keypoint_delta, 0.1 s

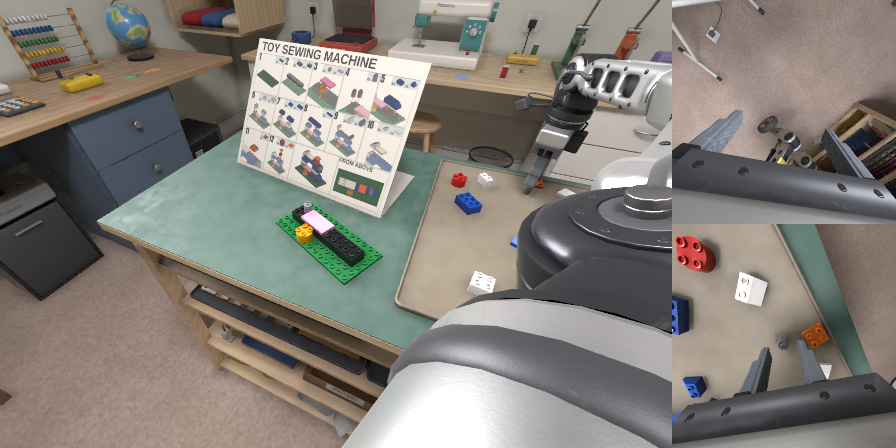R 437 358 553, 0 100 0, 68 0 74, 36. L -512 284 -250, 0 100 0, -5 0 100, 110. Base. Head -47 42. Camera 407, 0 67 74, 100 0 0

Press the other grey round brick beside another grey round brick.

R499501500 B500500500
